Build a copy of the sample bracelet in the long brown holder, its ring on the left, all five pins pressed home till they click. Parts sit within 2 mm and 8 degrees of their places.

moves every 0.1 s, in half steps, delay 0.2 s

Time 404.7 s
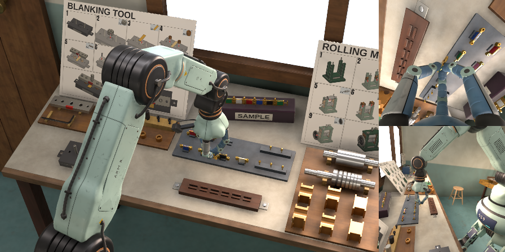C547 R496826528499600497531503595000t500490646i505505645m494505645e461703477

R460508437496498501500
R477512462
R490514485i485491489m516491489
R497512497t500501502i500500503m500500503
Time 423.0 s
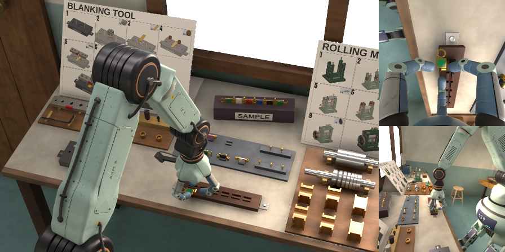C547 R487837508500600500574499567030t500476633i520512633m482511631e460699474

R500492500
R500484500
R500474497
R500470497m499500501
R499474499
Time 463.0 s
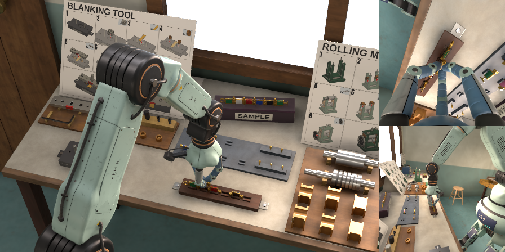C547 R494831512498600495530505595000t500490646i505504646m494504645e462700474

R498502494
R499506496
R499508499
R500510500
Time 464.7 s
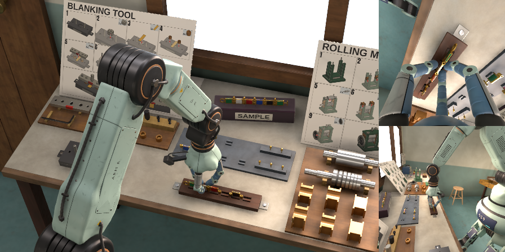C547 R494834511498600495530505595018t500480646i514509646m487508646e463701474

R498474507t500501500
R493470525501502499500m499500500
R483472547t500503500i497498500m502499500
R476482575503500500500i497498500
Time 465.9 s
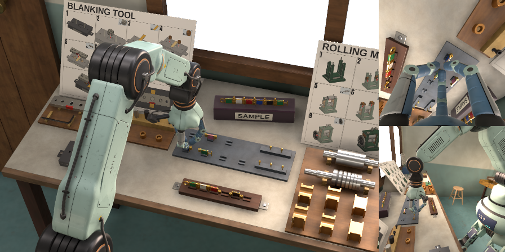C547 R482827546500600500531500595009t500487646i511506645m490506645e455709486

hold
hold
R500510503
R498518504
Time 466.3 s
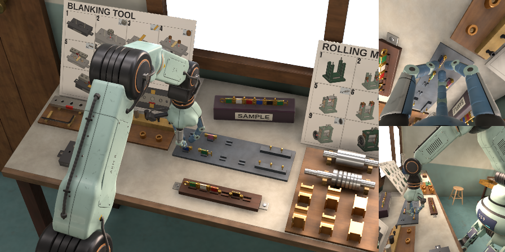C547 R482828547500600500531500595013t500485647i512507646m488508646e455709486

R497522505
R500522506t500505500i497498500m504498500
R500522503
R500518500t500505500i496498500m504497500
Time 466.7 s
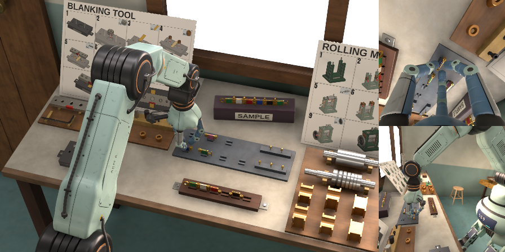C547 R482832548500600500531500595013t500485647i512507646m488508646e456712488

R500510500t500500499i496498500m504497500
Rt500500499i496497500m504497500
Ri496497500m504497500
Ri496497500m500499500
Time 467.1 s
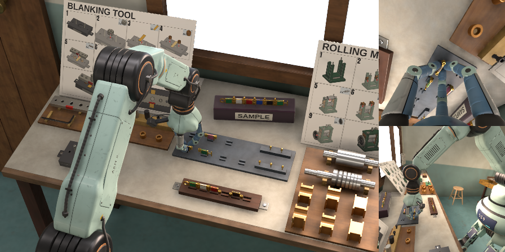C547 R482835548500600501531499595006t500487647i508506647m492505647e456714489

Rt500507497i493496496m507496496
Rt500513493i487492490m514492490
R499502499t500518490i482488485m521488485
R499490499t500516491i482489486m520489486
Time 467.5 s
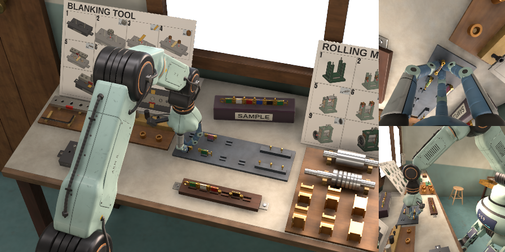C547 R482835548500600501531499595002t500488647i506504647m493504647e456714489

R500474497
R509460486
R522456470
R539468447497500500500
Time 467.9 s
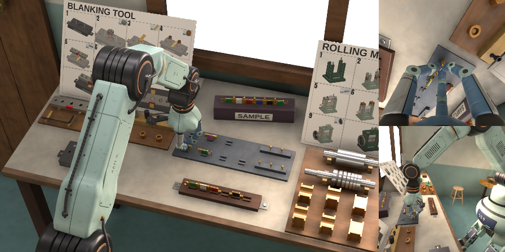C547 R482831548500600501531500595000t500489646i505504646m494503646e456710487

R551486425496500501500
R559496416496500501500
R562498413496498501500
R561500412496498501500
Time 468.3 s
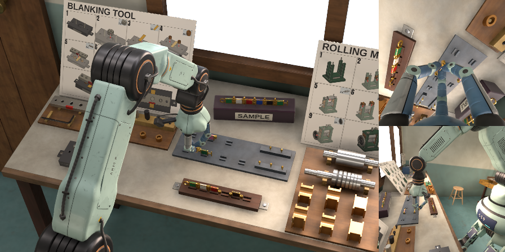C547 R491826535499600499531501595000t500489646i505504646m494503646e460704479

R559502413496500501500
R554506422
R543512437496500498500
R526516463
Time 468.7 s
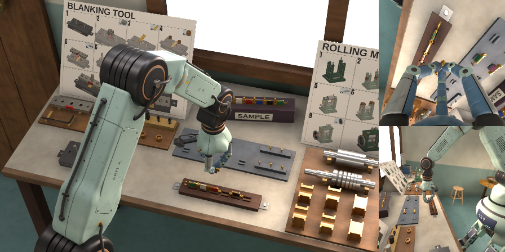C547 R504826515498600497531503595000t500489646i505504646m494503646e466700472

R509518486497500500500
R502514496
R500508500
hold
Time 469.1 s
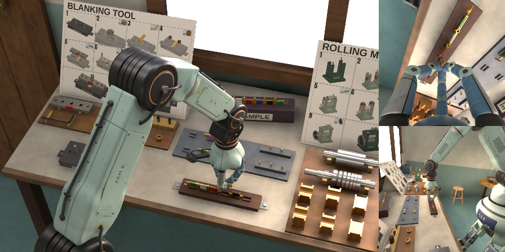C547 R508829508498600495531505595000t500489646i505504646m494503646e468701471

R500500500
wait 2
R499502499
R497506497
R497508497
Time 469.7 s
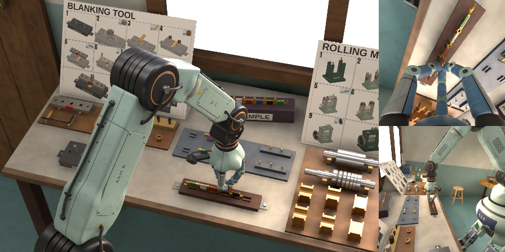C547 R508830508498600495531505595000t500489646i505504646m494503646e469702472

R499506496
R499504496
R498502494
R498502494
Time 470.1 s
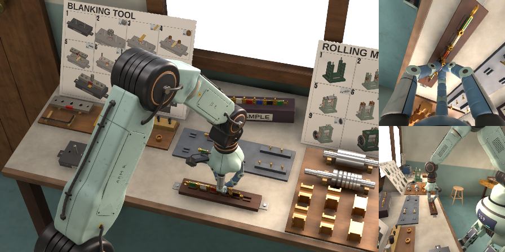C547 R508831507498600495531505595000t500489646i505504646m494503646e469702472

R500506497
R500510500
R500514500
R497514500
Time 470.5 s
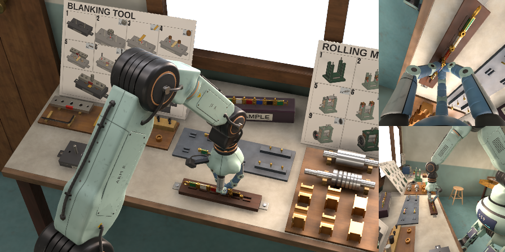C547 R508832507498600495531505595000t500489646i505504645m494503646e469702472

hold
hold
hold
hold
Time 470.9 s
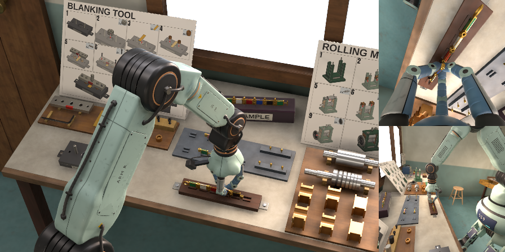C547 R508833507498600495531505595000t500490646i505504645m494504646e470703472

R500500500
hold
hold
hold
R500500500
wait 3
Rt500511495i488492491m513492491
Rt500503499i496498498m504497498
Rt500499500i501501500m499501500
Rt500497500i503502500m497502500
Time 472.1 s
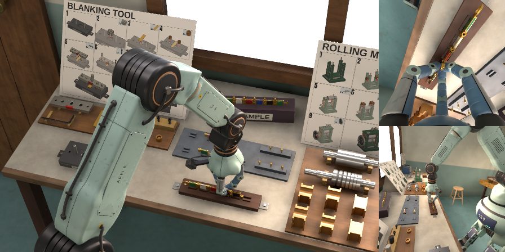C547 R508833507498600495531505595000t500489646i505504645m494504646e470703472

Rt500495500i505503500m495503500
Rt500492500i508504500m492504500
Rt500494500
Rt500498500i506502500
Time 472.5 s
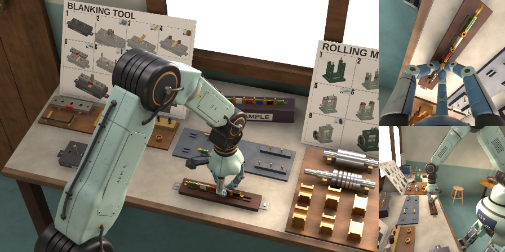C547 R508833507498600495531505595009t500485646i509507646m491506646e470703472

R500498500
R500488500i502500500
R497478505i501500501m499500500
R489470526
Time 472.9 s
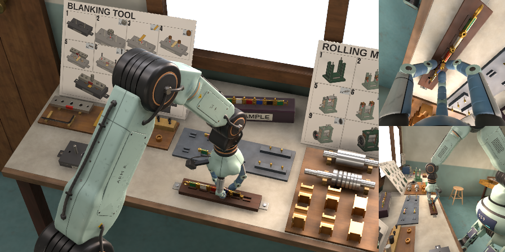C547 R508833507498600495531505595020t500481646i515509646m485509646e469702472

R481472551503500500500t500502500i499499500m500499500
R474484576504500499500t500504498i495497497m506496497
R466494594504502499500t500503500i497498500m503498500
R461500601504502499500t500505498i493496497m507496497
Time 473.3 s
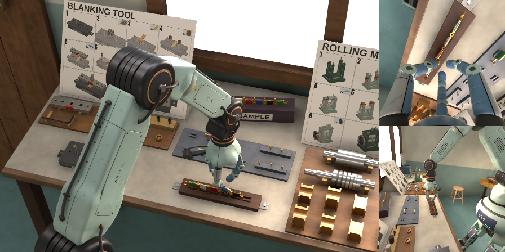C547 R505827515499600496531504595020t500482646i516509646m484509646e466702474

R464502598t500509496i488493494m511494494
R469504586504500499500t500501499i498499499m502499499
R475506568t500505498i494497497m506497497
R485510540t500497502i502502502m498502502
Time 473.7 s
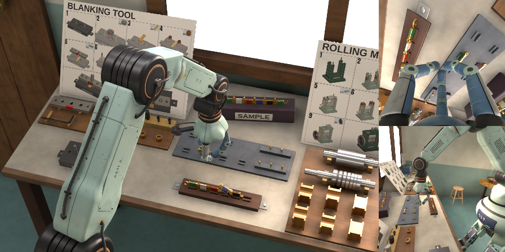C547 R497827536500600498532502595001t500490643i507504642m493504642e462708482

R493512517503500500500t500504499i494497497m506497497
R500508506t500495503i506504504m494504504
hold
hold
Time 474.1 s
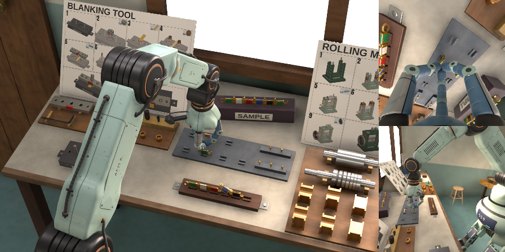C547 R495829544500600500532500595001t500490644i507504643m493503643e462711485

R500500500t500497501i504502501m496502501
Rt500495500i505503500m495503500
Rt500496500i504502500
hold
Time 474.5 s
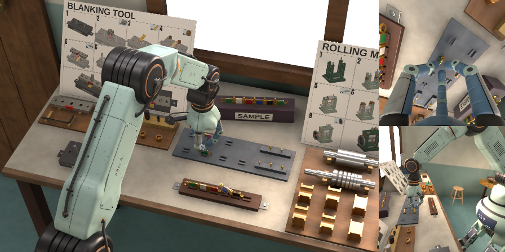C547 R495829544500600500532500595013t500485646i513507647m487507646e462711485

hold
hold
R501506499500498500500
R502514496
R502518496500498500500
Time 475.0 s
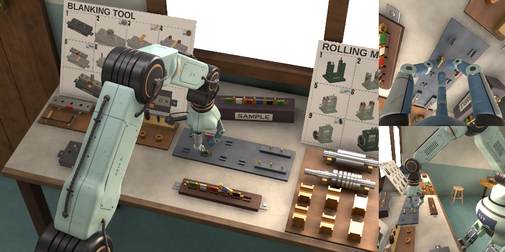C547 R495829544500600500532500595022t500481646i516509647m483510646e462712485

R500518497t500504500i496498500m504498500
R499516499
R500512500t500504500i496498500m504498500
R500508500t500504500i495497500m504498500
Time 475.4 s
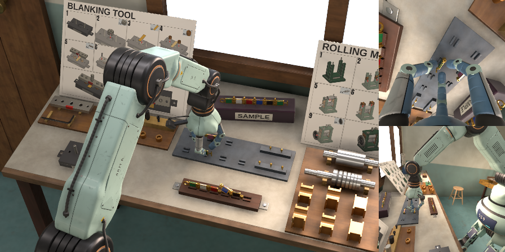C547 R495833543500600500530500595021t500482646i516509647m484509646e462713486

Rt500504500m504498500
Rt500504500i495497500m504498500
Rt500505500i495497500m504497500
Rt500499500i495497500m504497500
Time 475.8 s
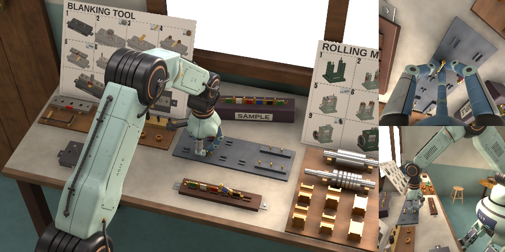C547 R495834543500600500530500595009t500488647i510506647m489507647e463714487

Ri500499499m505497500
R500498500m505496499
R500488500t500506498i494495497m505497497
R501474499t500513495i486491492m511493492
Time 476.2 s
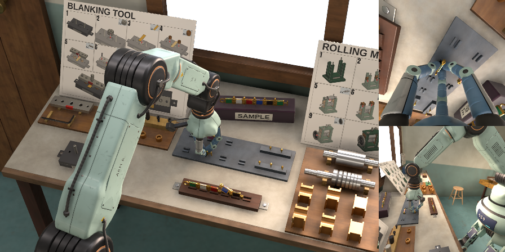C547 R495834543500600500530500595005t500486647i508505647m493505647e463714487

R511464485t500518491i479488486m517490487
R523460469t500518490i479487484m518489485
R540472446497500503500m518489486
R554488425496500501500
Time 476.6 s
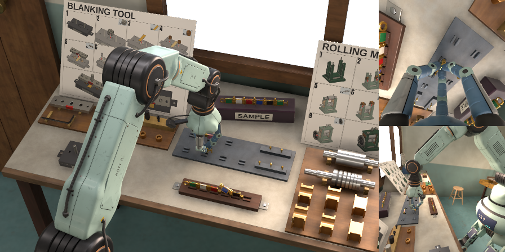C547 R496829542500600501530499595001t500489647i506504647m494504646e462711484

R562498416496500501500
R562500413496500501500
R562500413496502501500
R562500416
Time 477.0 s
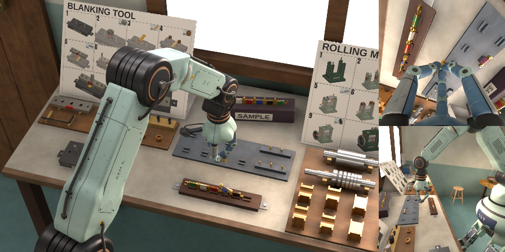C547 R508826524499600498530502595000t500489646i505504646m495504646e468705475

R556506424497500500500
R545512436496500501500
R528518462
R511518485
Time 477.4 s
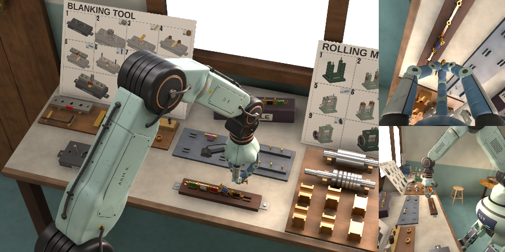C547 R519826509498600497531503595000t500489646i505504646m495504646e473703470

R501514499499500499500
R500508500
hold
hold
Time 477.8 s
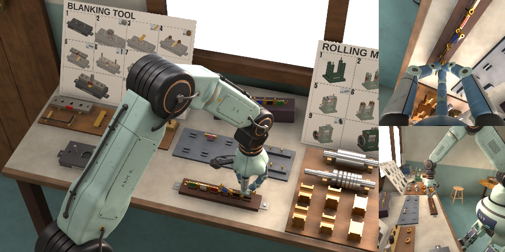C547 R523830503498600495531505595000t500489646i505504646m495504646e476705469

hold
R500502500
R500506497
R502506496
R500504494
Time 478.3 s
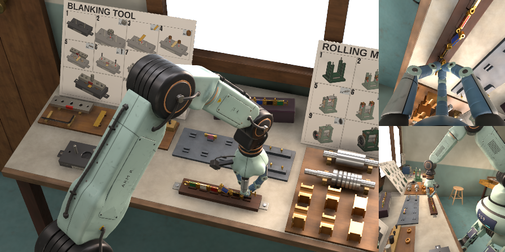C547 R523830503498600495531505595000t500489646i505504646m495504646e476705469

R498502494
R498500494
R499502496
R500506497
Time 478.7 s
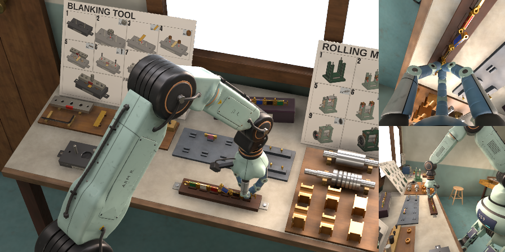C547 R523831502498600495531505595000t500489646i505504646m495504646e477705469

R500508500
R500510500
R500510500i480487485
hold
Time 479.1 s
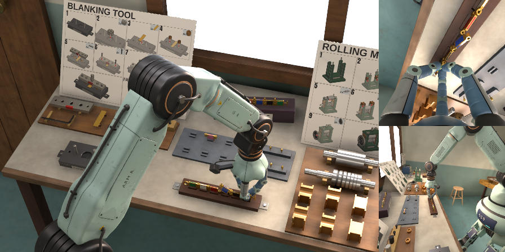C547 R523833502498600495531505595000t500489646i505504646m495504646e477706470

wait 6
R500500500
hold
hold
hold
Rt500511495i486491492m512492492
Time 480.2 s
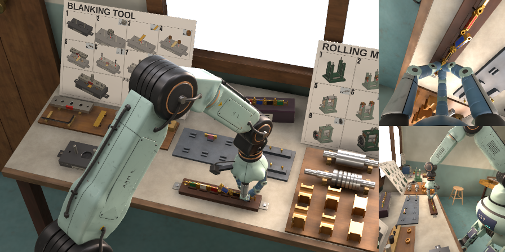C547 R523833502498600495531505595000t500490646i505504646m495504646e477706470

R500502500t500503499i497498498m503498498
Rt500498500i501501500m499501500
Rt500497500i503501500m498501500
hold
hold
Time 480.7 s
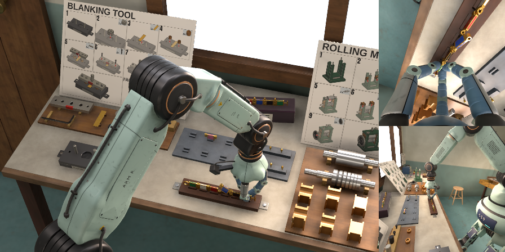C547 R523833502498600495531505595004t500488647i506505647m493505646e477706470

Rt500498500i503501500m498501500
R500502503i503502500
Rt500496500i508504500m494503500
Rt500498500i509505501m493504501
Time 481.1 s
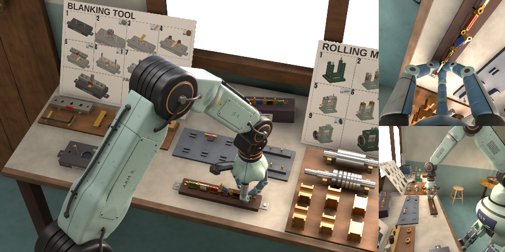C547 R523834502498600495531505595008t500485647i508506646m492506646e477707470

R501500501i509504501m492504501
Ri504501500
R500498500i500499500m498500500
R500488500i498499500m501499500
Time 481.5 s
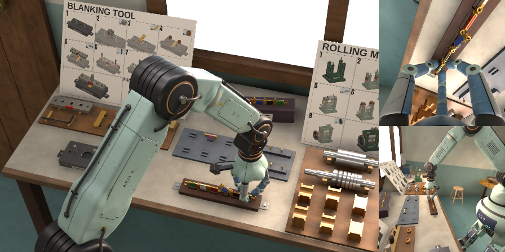C547 R523834502498600495531505595020t500483647i517510647m485509646e477707470

R500478500
R496468501
R490466504500502503500t500502499i499499499
R488478508498504513500t500507497i493496497m507496497
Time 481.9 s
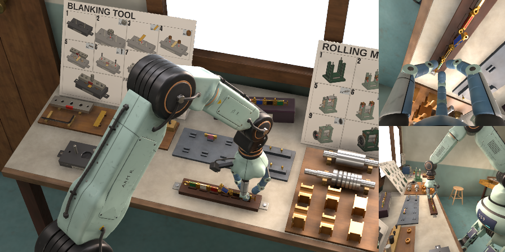C547 R522829502498600495531505595019t500483647i516509647m485509647e476704469

R484492509496508522500t500502499i499499499m501499499
R481500512495510528500t500506498i492496497m508496496
R478500511497510530500t500510496i487493493m513493493
R475502511498510531500t500513493i483490489m517491489
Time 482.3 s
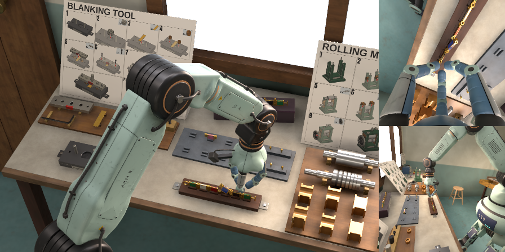C547 R519826504487599494534510593011t500487645i512507645m488507645e476705469

R477504513498510528500t500495503i505503504m494503504
R479504513497508524500
R484504509497506518500
R491502502499504511500t500497501
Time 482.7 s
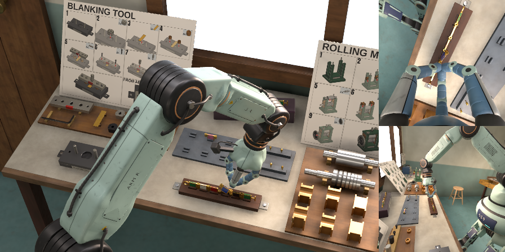C547 R513826507464593494538521590007t500488646i509505645m490505645e482712471

hold
R500500500
hold
hold
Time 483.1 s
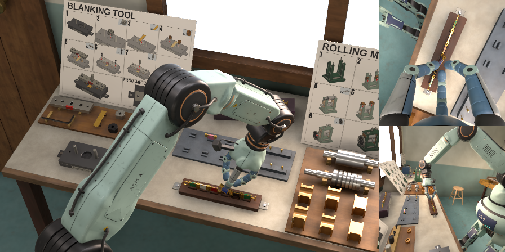C547 R512827507459591494538523589013t500485647i512507647m487507647e484714472

R497506500
R493514498
R492518499
R492518499
R493518498
R494514500
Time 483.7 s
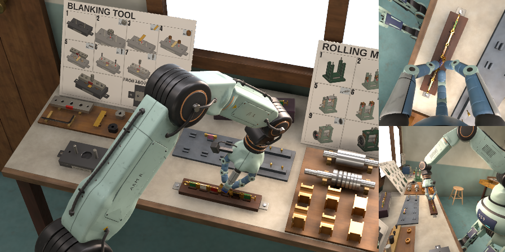C547 R511829507459591494539523589013t500485647i512507647m487507647e484714472

R497508500
hold
hold
Rt500505500i495497500m505498500
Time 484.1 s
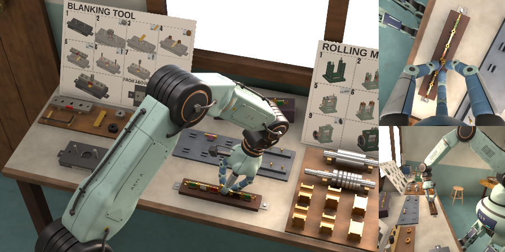C547 R509832507459591494538523589013t500485647i512507647m487507647e484716473

hold
Rt500505500i495497500m505497500
Rt500499499i494496499m505497499
Rt500499499i499499499m505496499
Rt500503499i498498499m502498499
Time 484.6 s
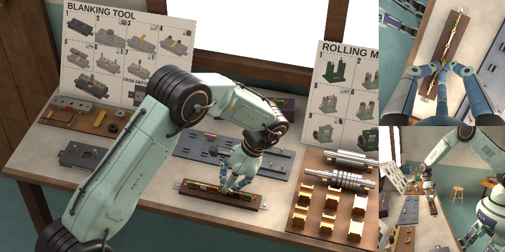C547 R509832507459591494538523589006t500488647i509506648m491506647e484715473

Rt500510496i491494494m507495495
Rt500516493i483490489m514491489
Rt500518490i479487484m520488485
Ri480488485m518489486
